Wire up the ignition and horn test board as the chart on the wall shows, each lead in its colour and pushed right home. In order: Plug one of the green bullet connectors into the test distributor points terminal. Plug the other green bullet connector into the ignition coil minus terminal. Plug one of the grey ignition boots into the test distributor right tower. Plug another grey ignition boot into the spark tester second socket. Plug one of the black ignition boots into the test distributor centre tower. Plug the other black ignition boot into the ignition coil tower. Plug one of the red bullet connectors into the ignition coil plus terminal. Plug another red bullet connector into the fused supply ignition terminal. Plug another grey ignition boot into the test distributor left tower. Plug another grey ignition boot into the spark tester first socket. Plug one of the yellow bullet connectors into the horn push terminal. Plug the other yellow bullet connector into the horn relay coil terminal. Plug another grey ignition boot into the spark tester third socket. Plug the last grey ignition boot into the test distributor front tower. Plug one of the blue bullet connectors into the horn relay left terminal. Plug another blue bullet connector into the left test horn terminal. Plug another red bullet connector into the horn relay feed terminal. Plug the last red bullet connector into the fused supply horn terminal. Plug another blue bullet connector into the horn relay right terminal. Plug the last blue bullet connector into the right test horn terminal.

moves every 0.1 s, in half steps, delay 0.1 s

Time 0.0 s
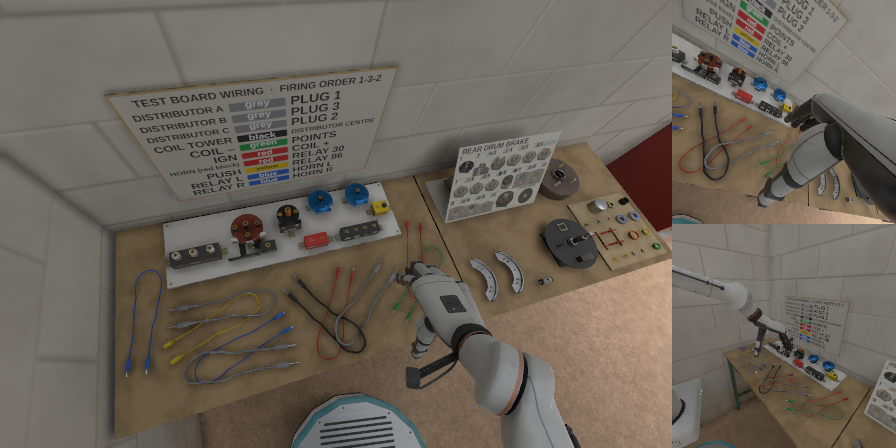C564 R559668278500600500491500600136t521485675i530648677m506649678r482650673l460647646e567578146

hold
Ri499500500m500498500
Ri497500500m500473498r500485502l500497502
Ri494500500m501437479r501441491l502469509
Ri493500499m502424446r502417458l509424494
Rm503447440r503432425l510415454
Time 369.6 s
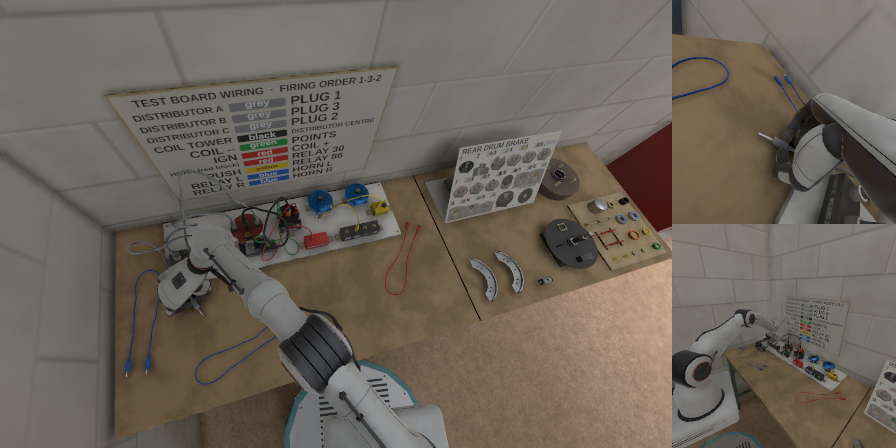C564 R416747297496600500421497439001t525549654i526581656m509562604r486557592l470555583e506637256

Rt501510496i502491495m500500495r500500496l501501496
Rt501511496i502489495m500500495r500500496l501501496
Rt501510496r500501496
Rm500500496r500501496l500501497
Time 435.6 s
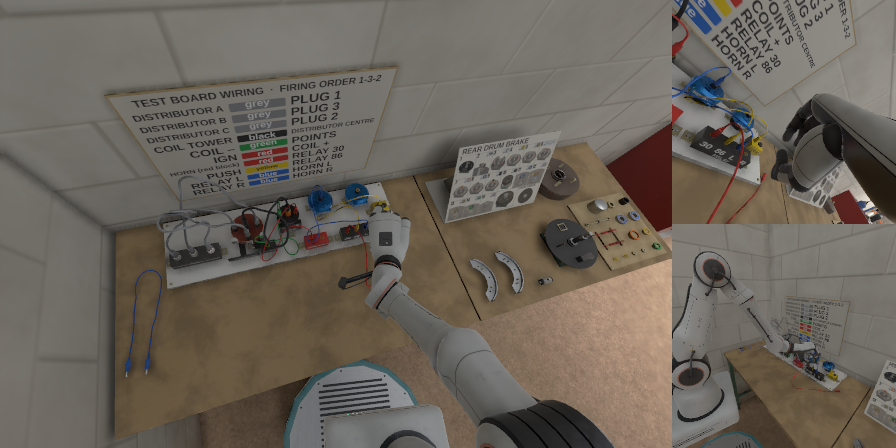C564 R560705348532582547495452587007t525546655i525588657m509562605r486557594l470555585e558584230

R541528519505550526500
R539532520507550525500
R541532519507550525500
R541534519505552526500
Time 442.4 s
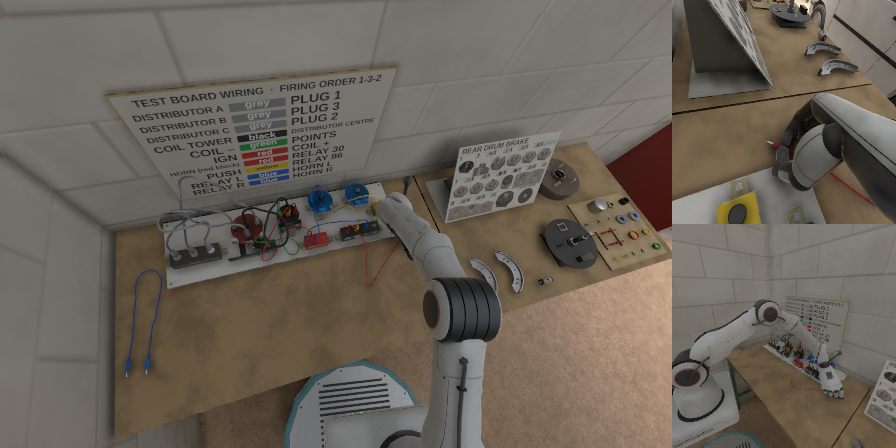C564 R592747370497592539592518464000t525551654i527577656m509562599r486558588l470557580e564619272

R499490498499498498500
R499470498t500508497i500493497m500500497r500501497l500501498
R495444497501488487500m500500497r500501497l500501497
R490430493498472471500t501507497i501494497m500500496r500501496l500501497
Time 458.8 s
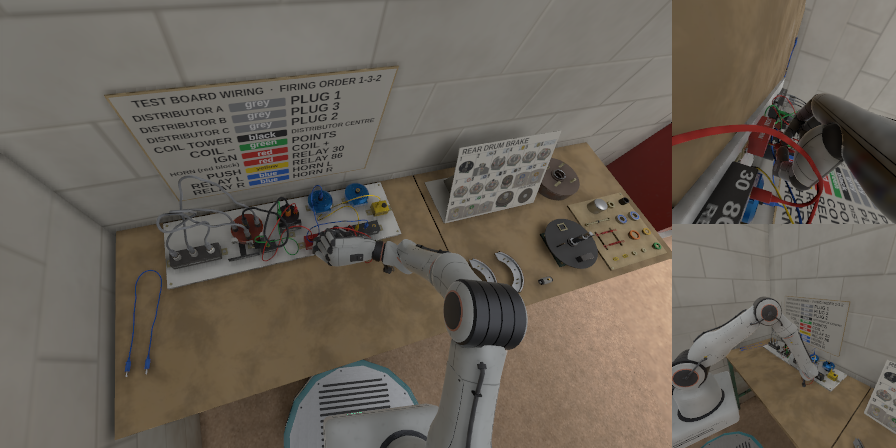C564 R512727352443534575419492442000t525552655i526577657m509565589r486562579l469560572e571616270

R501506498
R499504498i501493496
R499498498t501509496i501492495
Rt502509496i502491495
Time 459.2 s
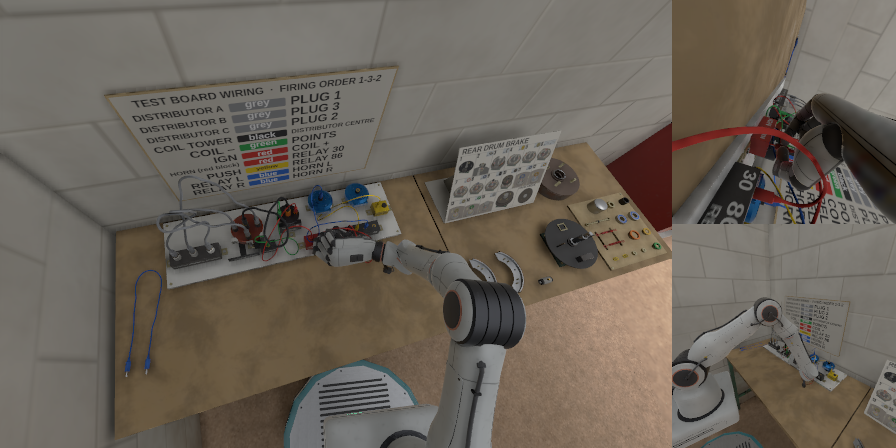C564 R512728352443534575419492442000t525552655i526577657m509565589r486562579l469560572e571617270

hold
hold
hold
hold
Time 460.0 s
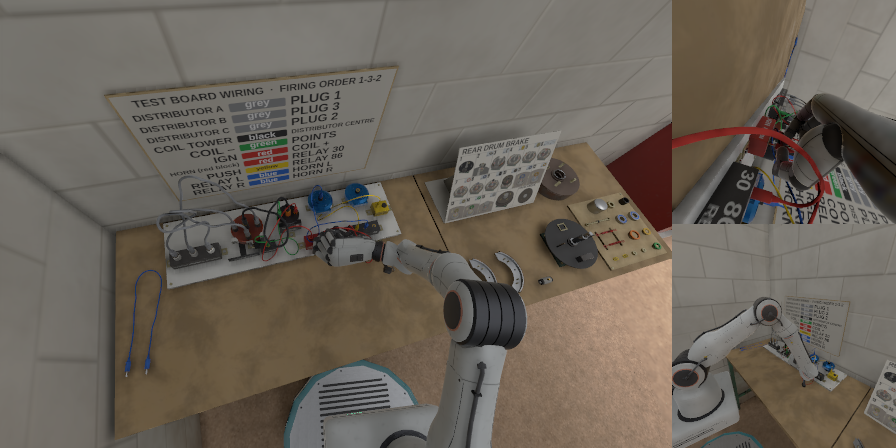C564 R512727352443534575419492442000t525551655i526577657m509565589r486562579l469560572e571616270

R496498501492500502500
R496498501493500504500
R496498501495502504500
R498498501497502503500
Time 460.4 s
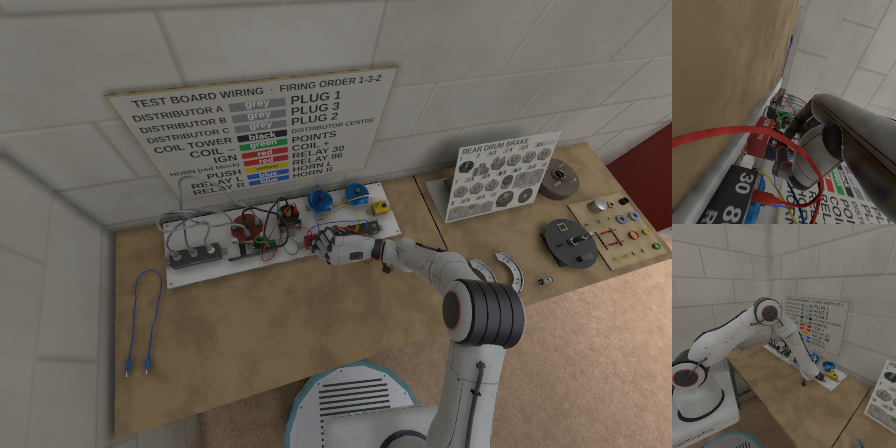C564 R511727352442536573419487443000t525551655i526577657m509565589r486562579l469560572e571617270

R499500498
R502504499
R502504499
R501504498
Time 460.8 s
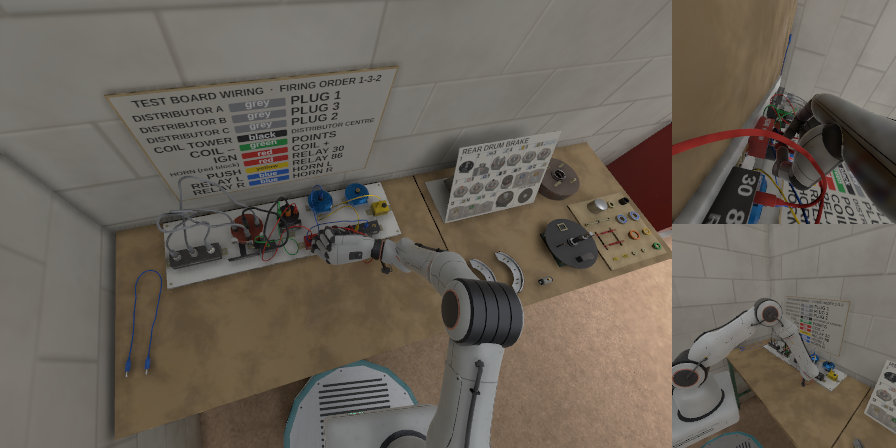C564 R511728352443537573419486443000t525551655i526577657m509565589r486562579l469560572e571617270

R501504496
R499506498t501507497
R499498498t501508496i501492496
Rt501509496i502491495
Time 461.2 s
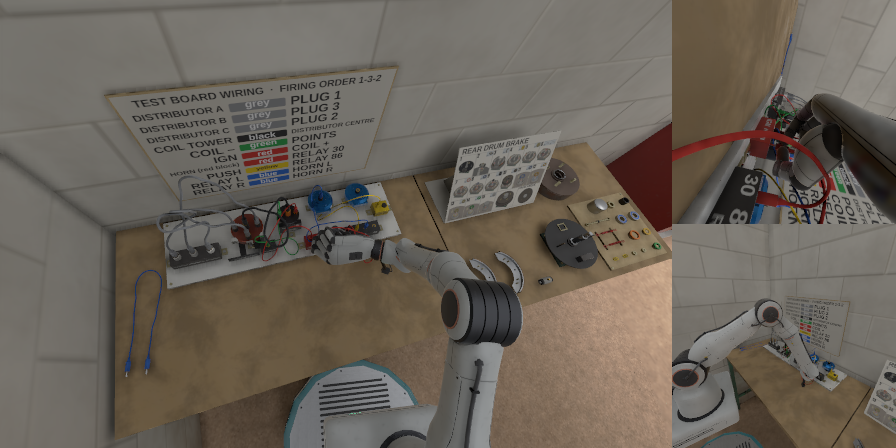C564 R511728352442537573419486443000t525551655i526577657m509565589r486562579l469560572e571618271

hold
hold
hold
hold
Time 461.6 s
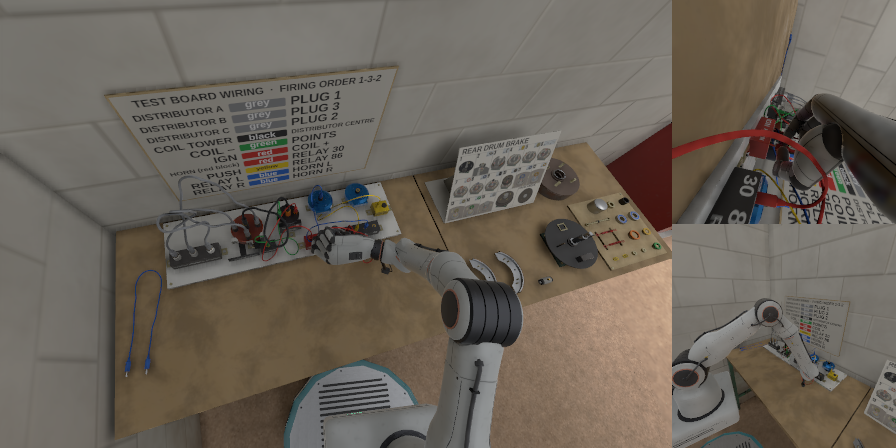C564 R511728352443537573419486443000t525552655i526577657m509565589r486562579l469560572e571618271

Rt500507497i501493497
R501494498
hold
R503494497
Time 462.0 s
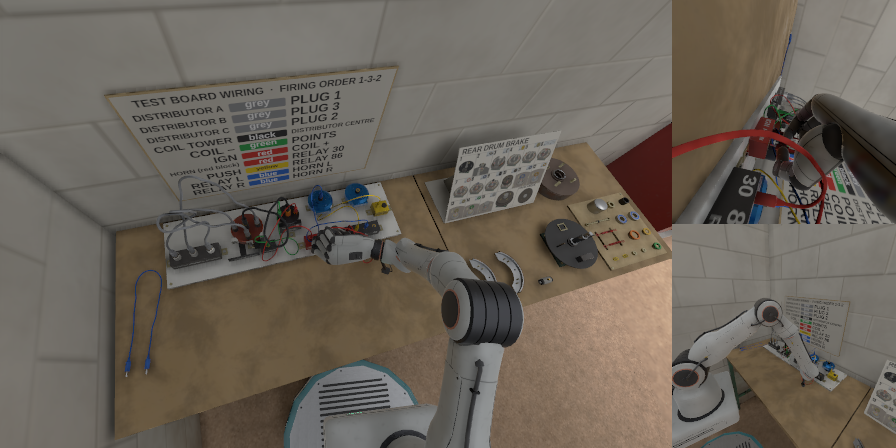C564 R511728352443537573419486443000t525551655i526577658m509565589r486562579l469560572e571618271

R507496494
R505498496
R503500497
R502502499
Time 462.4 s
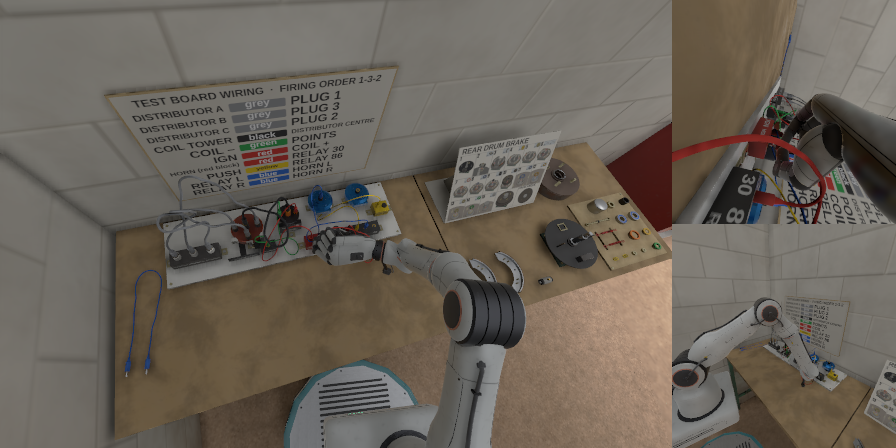C564 R512727352443537573419486443000t525551655i526577658m509565589r486562579l469560572e571617270

R501504498
R499504498
R499504498
R499506498
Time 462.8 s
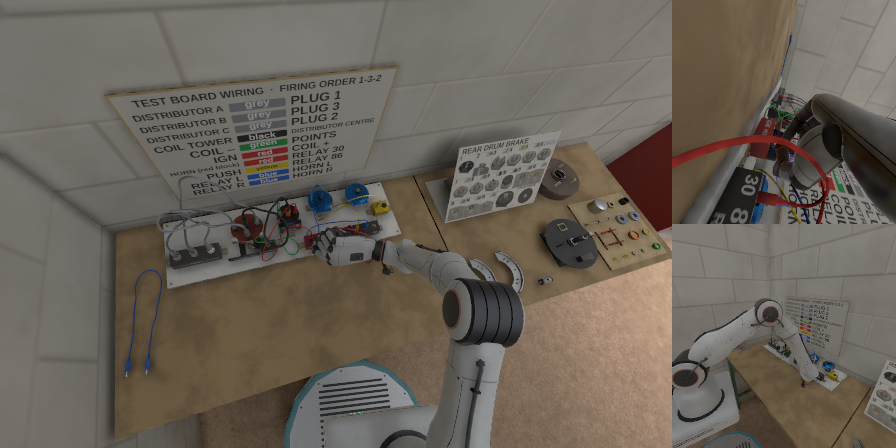C564 R512728352442537573419486443000t524551655i526577658m509565589r486562579l469560572e571618271

R499498498t502509496i502491495
hold
hold
hold
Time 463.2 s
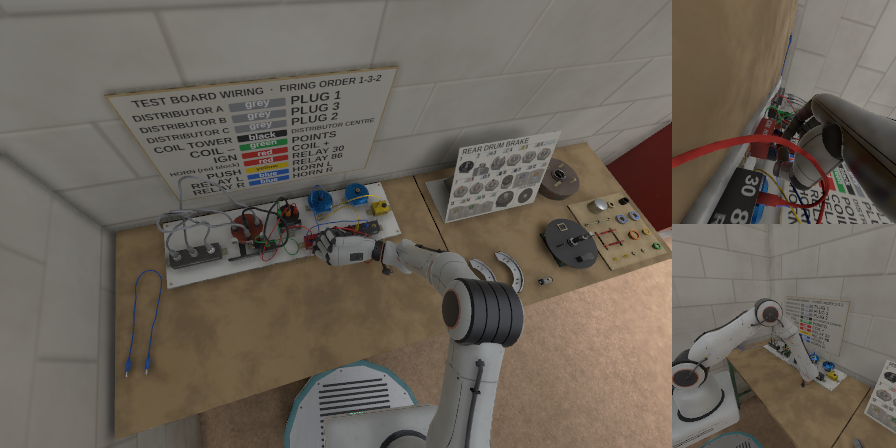C564 R512728352443537573419486443000t524552655i527577658m509565589r486562579l469560572e571618271

hold
hold
R501490498t502508496i501492495
R501484498t502507497i501493496
R505476495
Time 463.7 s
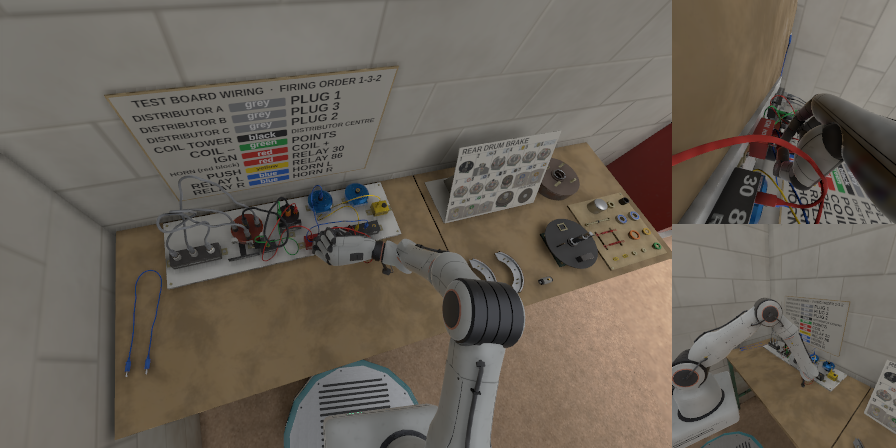C564 R512727352443537573419486443000t524551655i527577658m509565589r486562579l469560572e571617270

R507472490498500499500i501493496
R510464476491504498500
R510460464483508499500
R508460450470514498500t502508497
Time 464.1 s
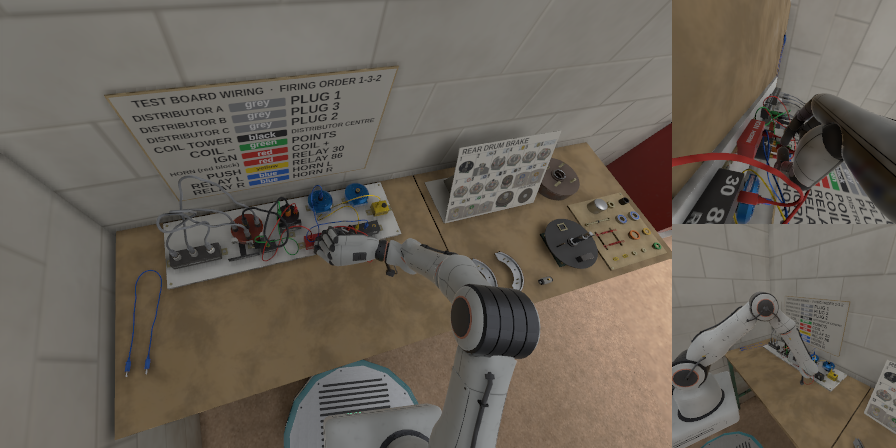C564 R514721348445541573417484446000t524551655i527577658m509565589r486562579l469560572e572612266

R505464445460518497500t502509496i501492495
R500474450459518495500t502510495i501490494
R499486461463516496500t503512495i502489494
R498494465466516497500t503513494i503488493
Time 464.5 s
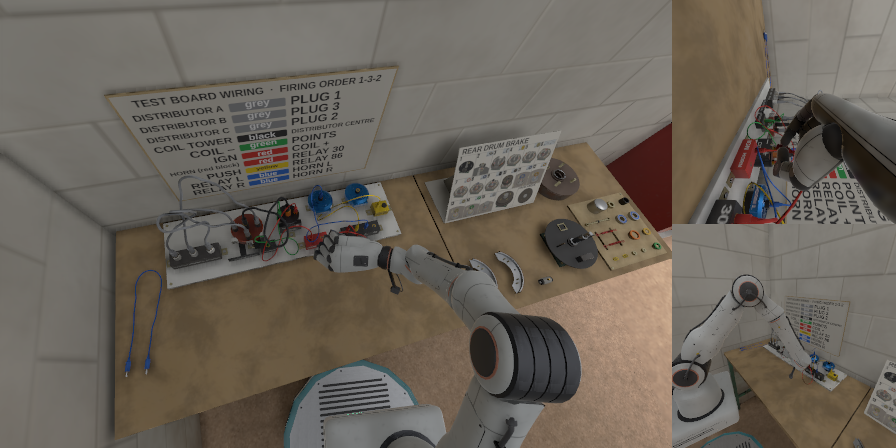C564 R515716337455561565411474463000t524551655i526577658m509565589r486562579l469560572e570598254

R498496465466516497500t503514493i503487492
R497500468466516497500
R496506470463516496500
R496510470463518496500
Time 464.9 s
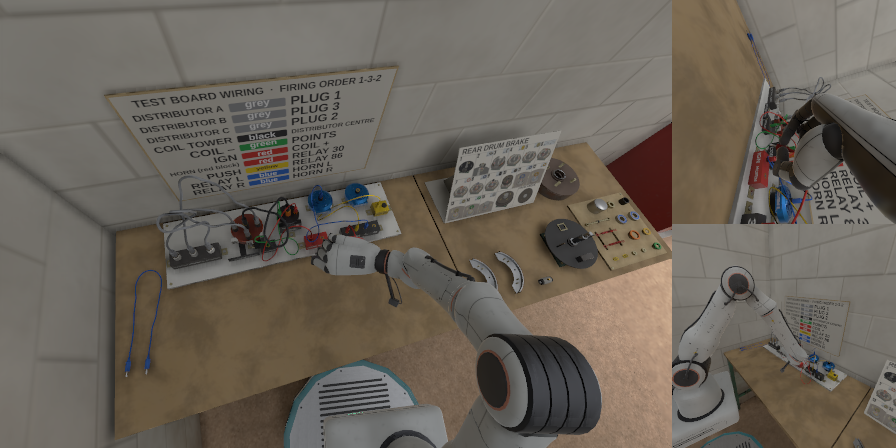C564 R515718329464578552407469482000t524552655i528577658m509565589r486562579l469560572e568593247

R496512472463518496500
R497516474466516497500
R498520478466516497500
R498522478465516495500
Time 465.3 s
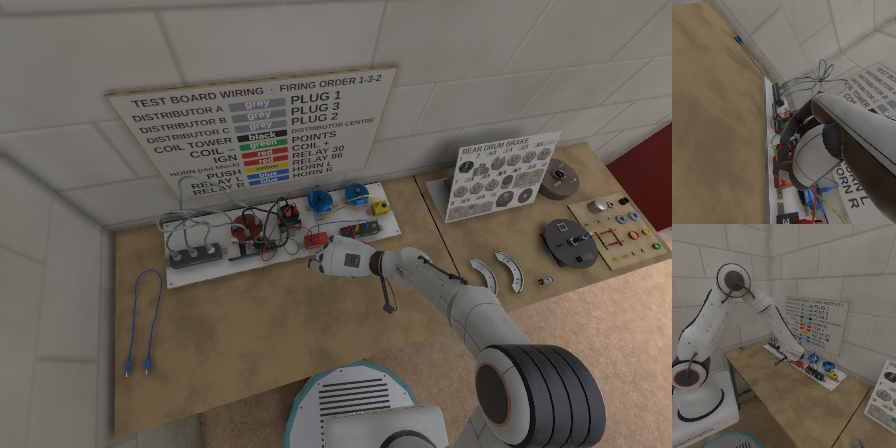C564 R515722323472590532405470503000t524552655i528577658m509565589r486562579l469560572e565591244

R498522480465516495500
R499524482466516497500
R498526484468516497500
R498526486468516497500
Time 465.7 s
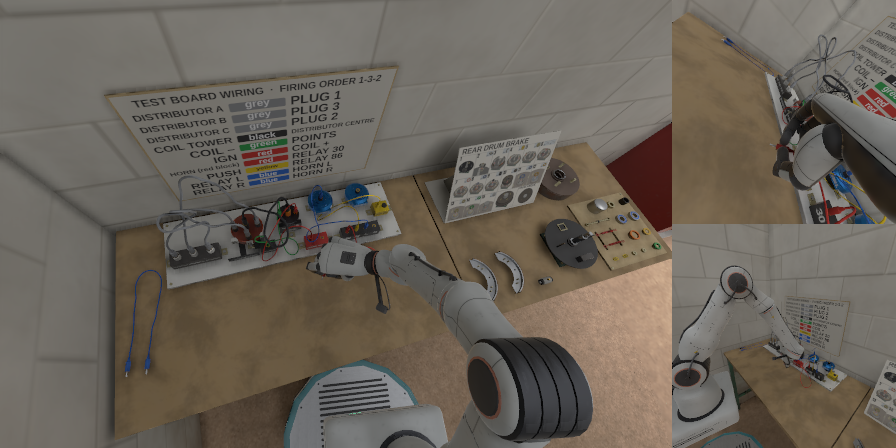C564 R515728318478597510406476522000t524552655i528577658m509565589r486562579l469560572e564592246

R500528485466516497500
R500538485462520496500t503512494i501489493
R498548486457522496500t502508496i500492495
R500550492463518496500i500493496
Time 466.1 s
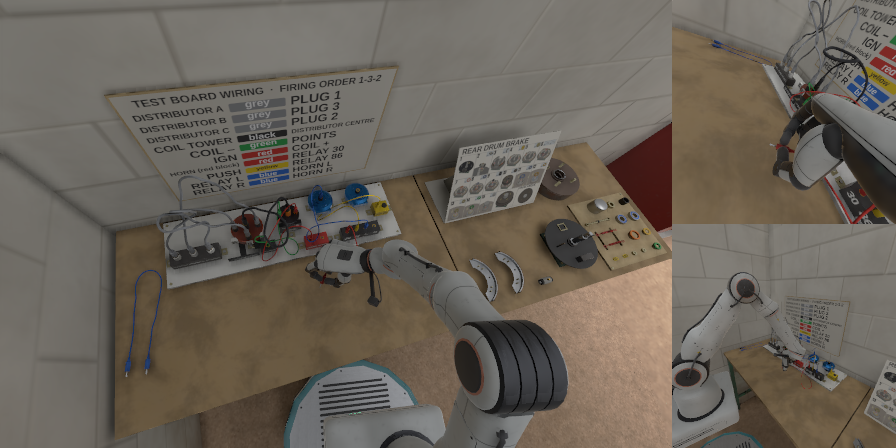C564 R514736313480597485409488540000t524552655i527577658m509565589r486562579l469560572e563596251

R501544498476512496500t503509496i501492495
R501524498489506499500t503510495i502491494
Rt503511495i502489494
Rt503513494i502488493
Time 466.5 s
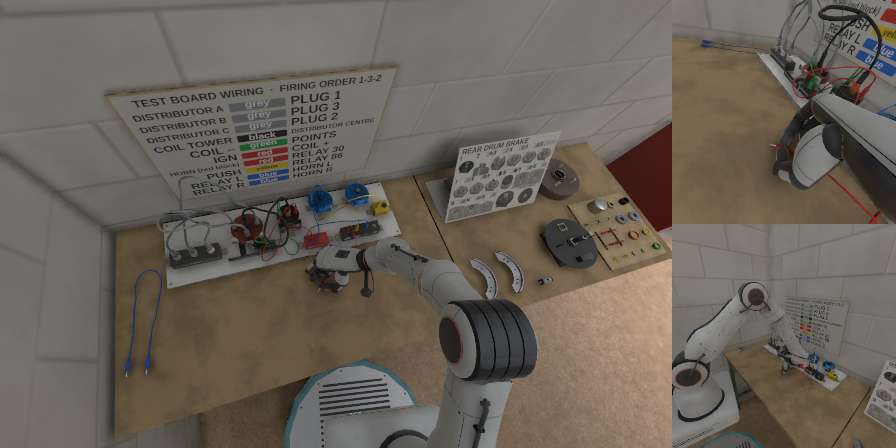C564 R514744312480593470413497549000t525551655i527577658m509565589r486562579l469560572e562603259

Rt502509496i501492495
R500498500502500499500t502507497i501494496
R500500500
R499506498502500499500
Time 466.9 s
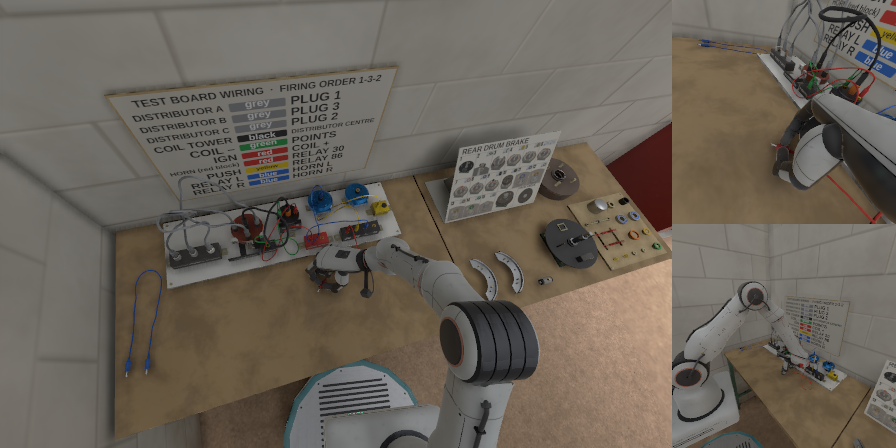C564 R514744312481594472413497549000t525551655i526577658m509565589r486562579l469560572e562603259

R499508498
R500508500
R502506499
R501504498
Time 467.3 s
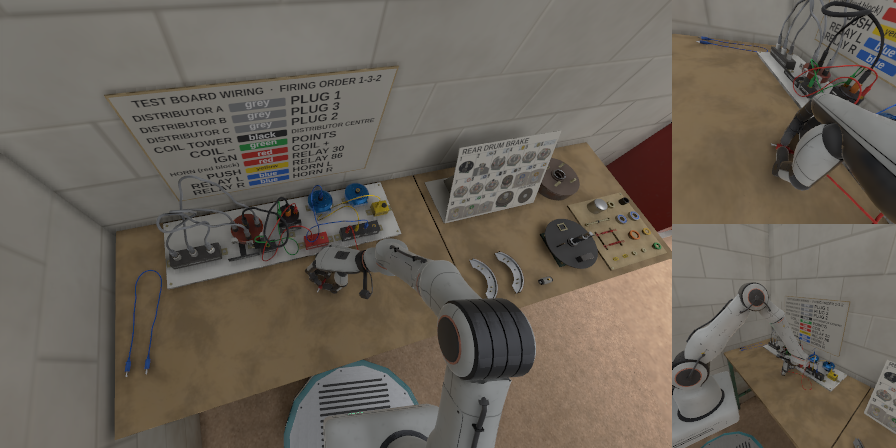C564 R514746312481594472413497548000t525551655i526577657m509565589r486562579l469560572e562604260

R501504498
R501506498
R499506498t501508496i501493497
R501498498t501509496i501492497
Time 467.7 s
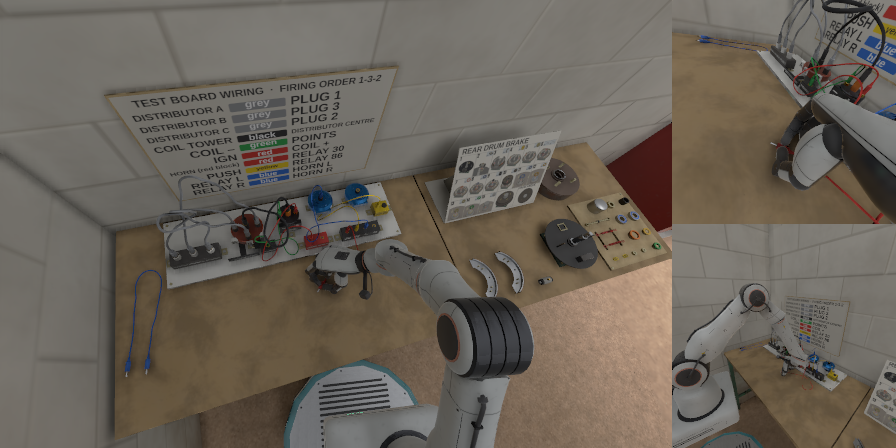C564 R514747312481594472413496549000t526551655i526577657m509565589r486562579l469560572e562604260

Rt501510496
Ri502492496
hold
hold
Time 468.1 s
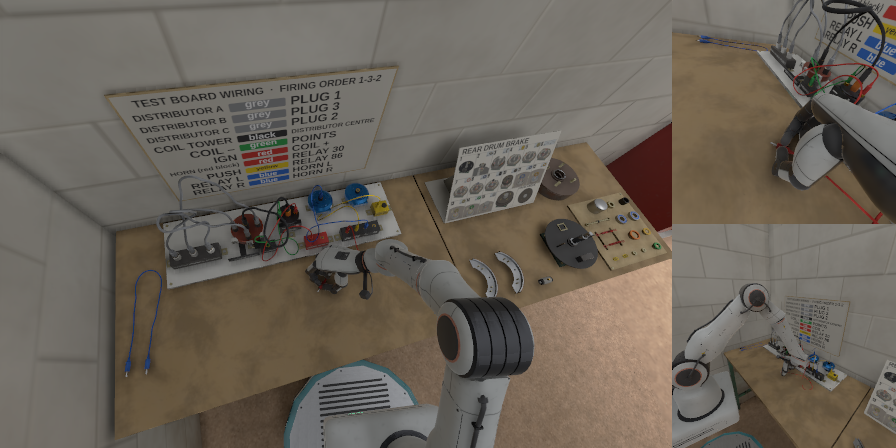C564 R514746312481594472413497549000t526552656i527577657m509565589r486562579l469560572e562604260

R499498498
Rt500507497i500494497
Rt500502499i500498499
Rt500499500i500501500
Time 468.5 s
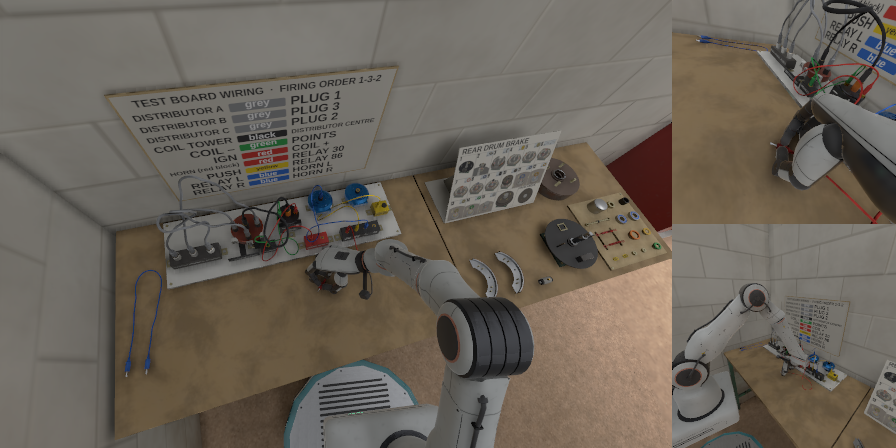C564 R514746312481594472413497548000t526551656i526577658m509565589r486562579l469560572e562604260

Rt500498500
Rt500498500i500503500
Rt500497500i500503500
Rt500494500i499508500m500499503r500499502l500499502
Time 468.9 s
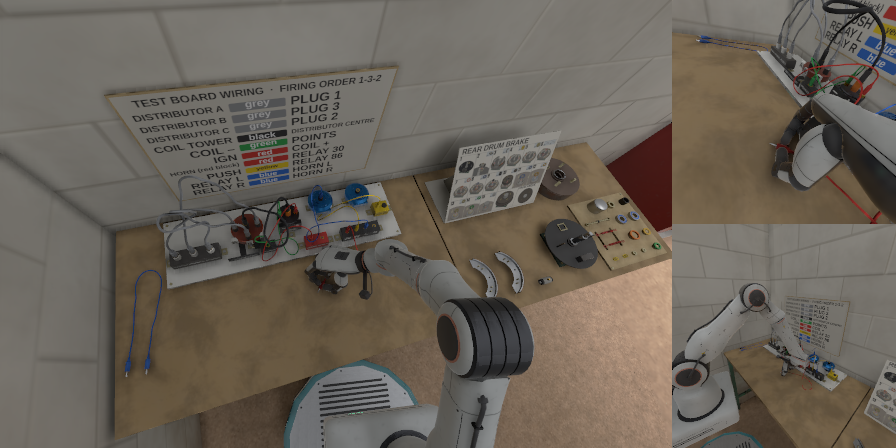C564 R514746312481594472413497548001t526549656i527579657m509565589r486562579l469560572e562604260

Rt500494499i499509499m500498509r500497506l500499504
Rt499498499i499506499m500497510r500495507l501497508
Rm500499510r500498508l501498505
Ri499500500m499500507l502497505
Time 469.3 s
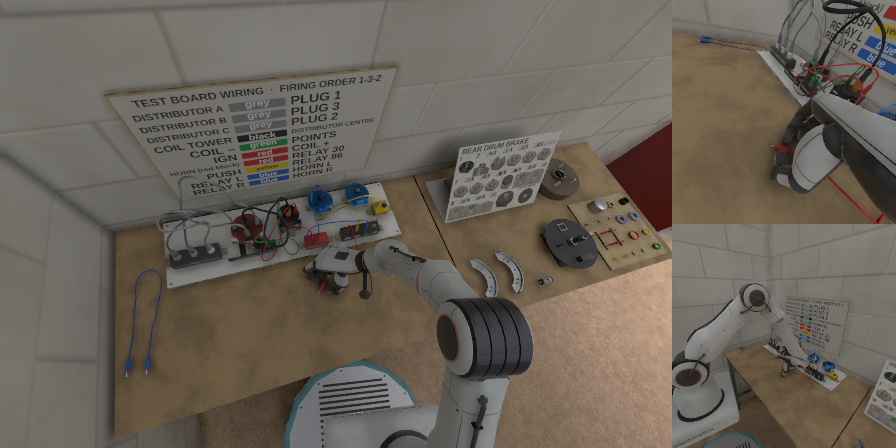C564 R514746312481594472413496549009t525544655i526587656m509562598r486557586l469557578e562604260

Rm499500505r500500506l501498504
R502498499t500501500r500500503
R502496501m500500502r500500503l500500503
R503496503r500500502
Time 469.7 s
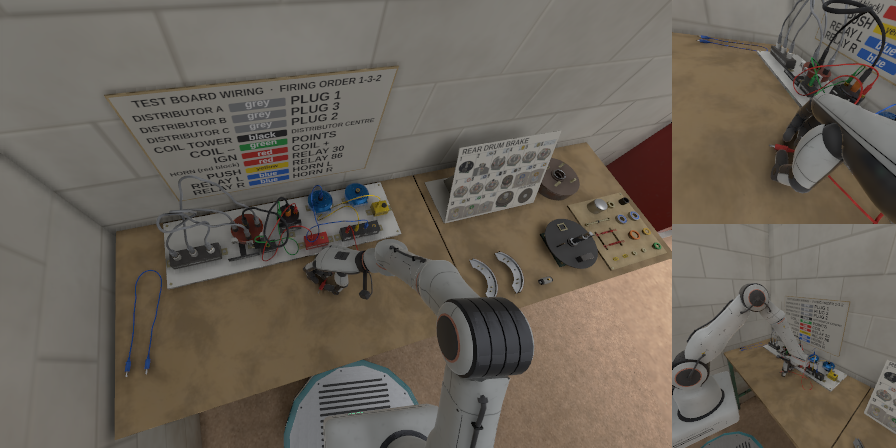C564 R514746312481594472413496548008t525545655i525588657m509561604r486557592l470555583e562604260

R504496507
R506498507
hold
R502500499
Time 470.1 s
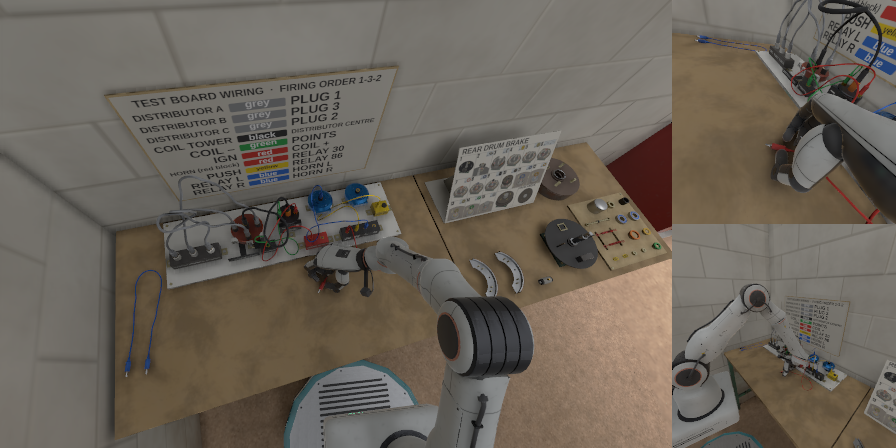C564 R515746314481594472413496548007t525546655i525588657m509561605r486557594l469555584e562605261

hold
hold
hold
R500498500500498500500
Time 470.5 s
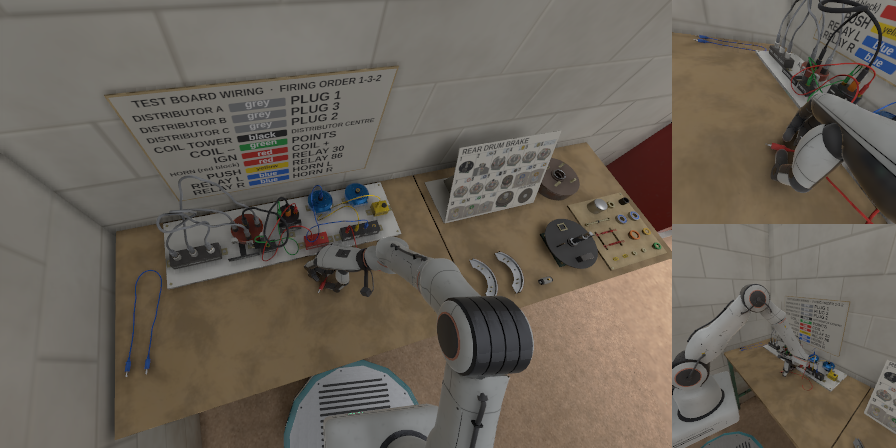C564 R515746314481594472413496548007t525546655i525588657m509561605r486557594l469555584e562605261

R500498500500492500500
R499500498500484500500
R498502499498480501500
R498502499498482501500
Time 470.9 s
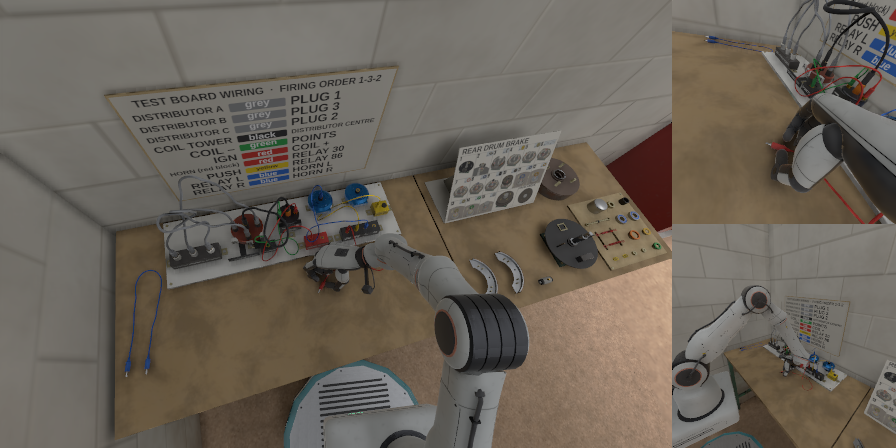C564 R515746314483594470409497541007t525546655i525588657m509561605r486557594l469555584e562606262

R499504498498488501500
R499504498500496500500
R499506498
R501498498t499500500
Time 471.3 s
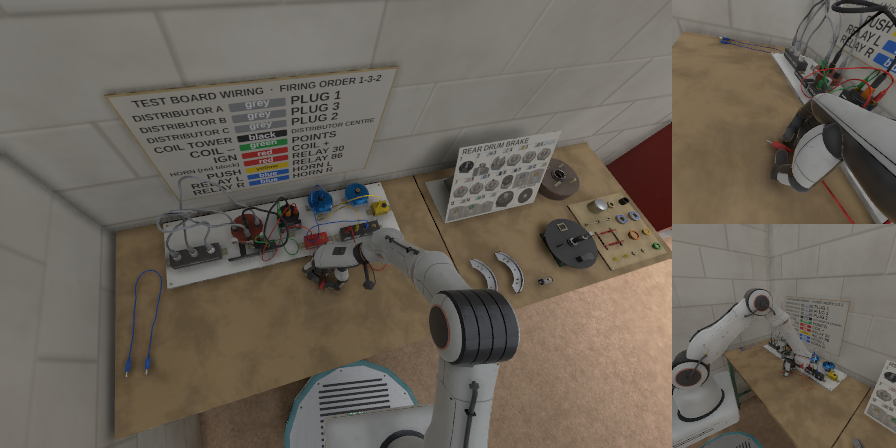C564 R515747314485594469406497535007t525546654i525588657m509561605r486557594l469555584e561609264

hold
hold
hold
hold
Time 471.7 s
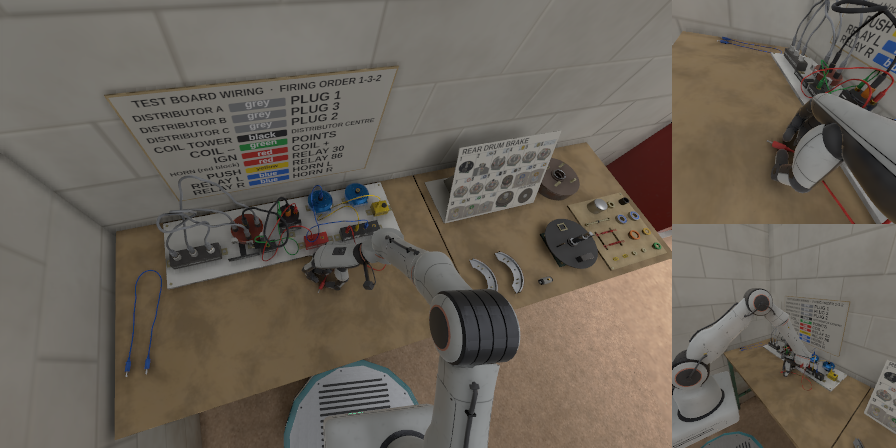C564 R515747314485594469406497535007t524546654i525588657m509561605r486557594l469555584e561609264

hold
R499500498
hold
Rt500500501
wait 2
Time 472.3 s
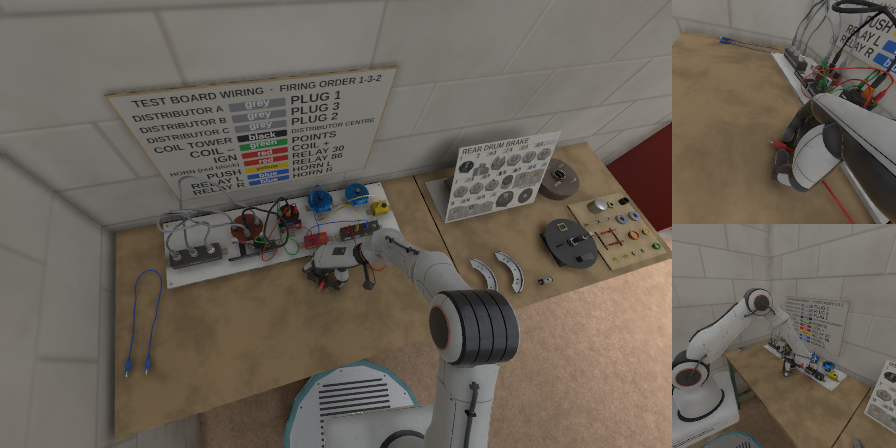C564 R514747314485594469406497535007t524546654i525588657m509561605r486557594l469555584e561609264

R501502498t500502500i501497500
Rt500505500i501495500
Ri501495500
Ri500495500
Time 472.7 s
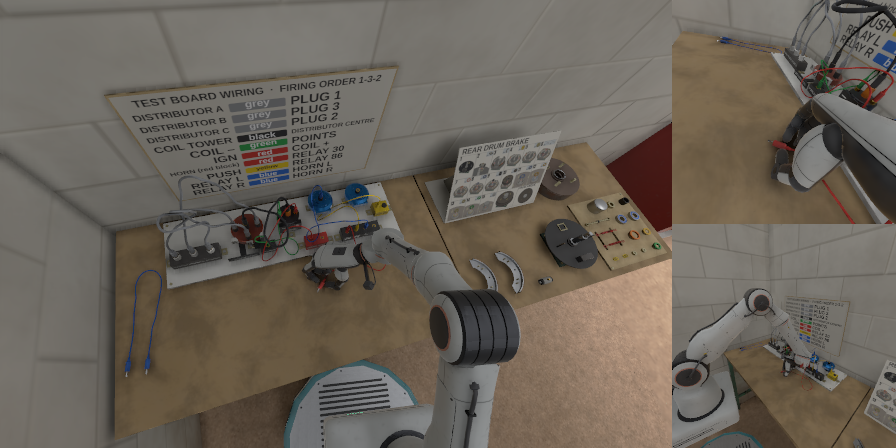C564 R515747314485594469406497535005t525547654i526585657m509561605r486557594l469555584e561609264

Rt499502500i500495500
Rt499502500i500495500
Rt499500499i500498498
Rt500505497i501494496m500500496r500500496l501501497
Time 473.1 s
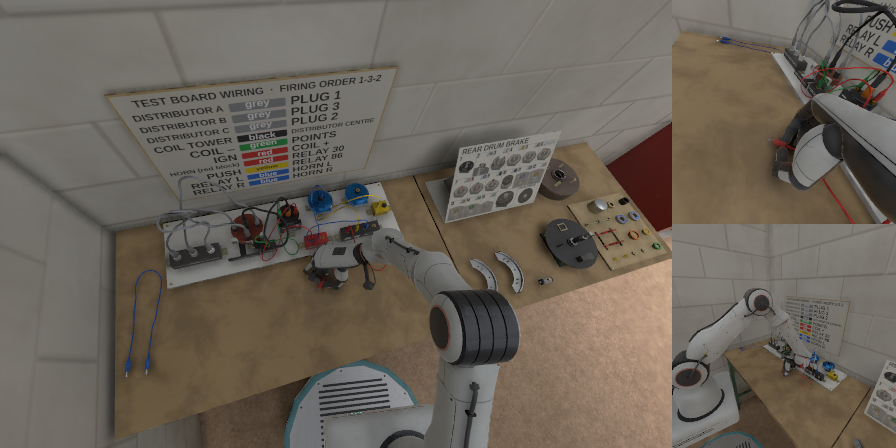C564 R515747314485594469406497535000t525550655i526581657m509561605r486557594l469555584e561609264

Rt501511495i502488494m500500495l501501496
Rt501512496i502488495m500500495r500500496
Rm500500495r500500496l501501496
Rm500500496r500500496
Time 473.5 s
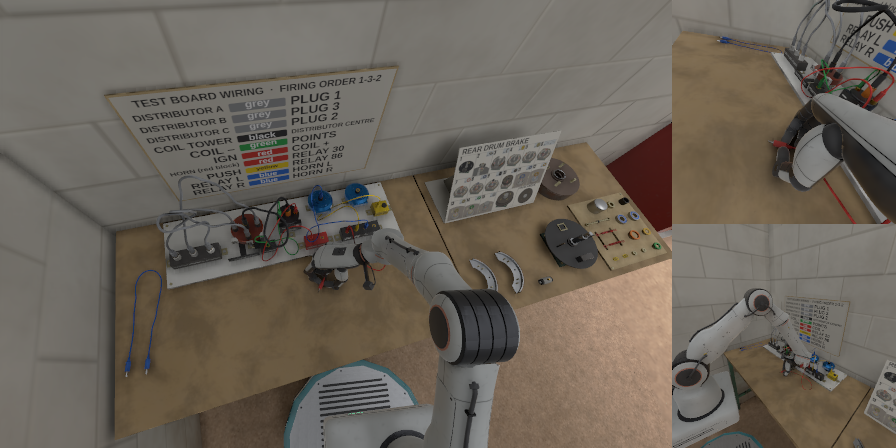C564 R515747314485594469406497535000t524551653i526578656m509562600r486557590l470556581e561609264

Ri502489494m500500496r500501496l501501497
Rm500500496r500501496l500501497
hold
R500498500m500500496r499501496l500501497
